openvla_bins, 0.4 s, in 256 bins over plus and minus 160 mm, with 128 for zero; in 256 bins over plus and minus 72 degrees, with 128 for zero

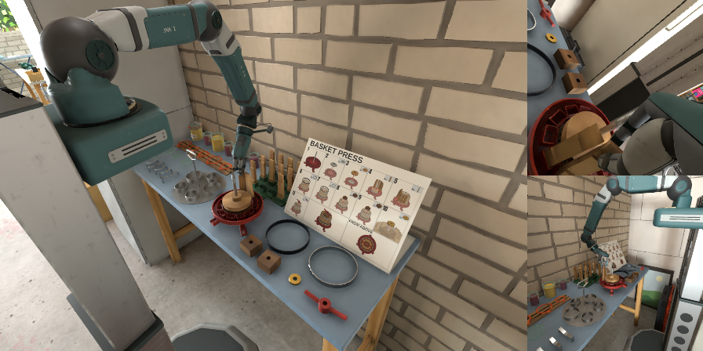R -84 -14 1029, -6 84 54, -33 50 -80, 0, tips 15 37 124, 16 55 125, 6 45 64. Base. Camera 1535, -7 -83 -55

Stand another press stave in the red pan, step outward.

125 133 134 128 127 128 1 129 127 129 128 130 129 128 128 128 128 128 128
